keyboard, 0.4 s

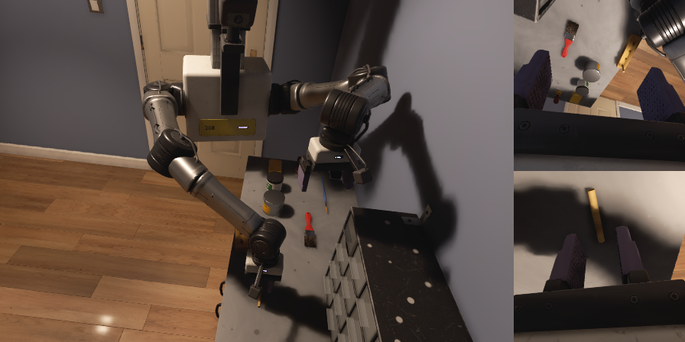R 76 774 487, 0 100 -9, -100 0 8, 35. L 190 443 542, 0 100 0, -99 0 -17, 94. Base. Camera 817, 5 62 78, 100 -8 0

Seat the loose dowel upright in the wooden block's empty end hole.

R> d1 f25 s4 x15
